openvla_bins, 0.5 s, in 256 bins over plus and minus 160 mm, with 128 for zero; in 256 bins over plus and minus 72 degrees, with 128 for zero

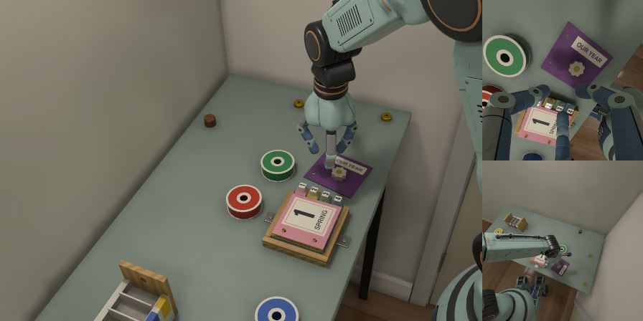R 169 -16 1026, 8 72 69, 84 32 -43, 39, tips 0 -27 147, 24 14 146, -24 14 146. Base. Camera 816, -8 -71 -70

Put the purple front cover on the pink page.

150 135 153 130 132 132 71 128 128 128 128 128 128 128 128 128 128 128 128
